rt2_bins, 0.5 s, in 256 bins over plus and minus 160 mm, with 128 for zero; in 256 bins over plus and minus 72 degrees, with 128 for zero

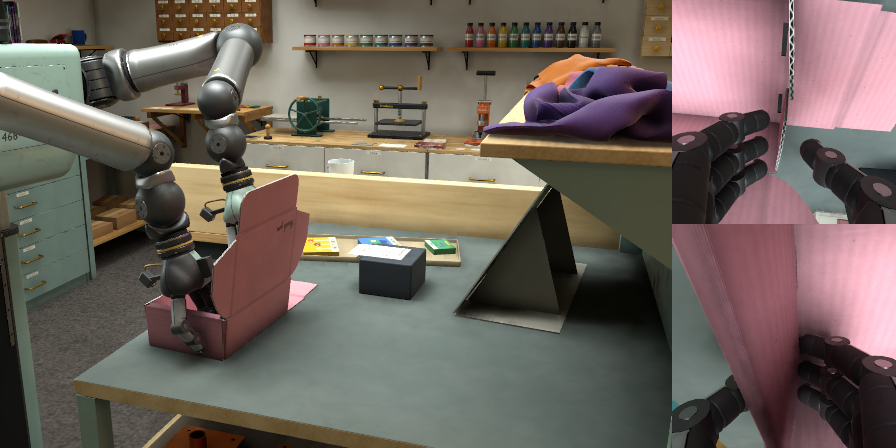R 607 -124 878, 31 0 -95, 0 100 0, 20, tips 0 -20 145, 23 21 146, 0 18 147, -23 17 146. L 588 94 941, 32 -2 -95, -2 100 -3, 25, tips 0 22 145, 23 -20 147, 0 -20 147, -23 -20 147. Base. Camera 1223 -973 1352, -40 88 -26, 91 41 0

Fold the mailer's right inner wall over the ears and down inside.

0 128 128 128 128 128 128 216 128 128 128 128 128 128 128 128 128 128 130 128 132 128 93 128 128 128 228 128 125 128 128 130 128 128 131 128 128 130 128 128 128 128
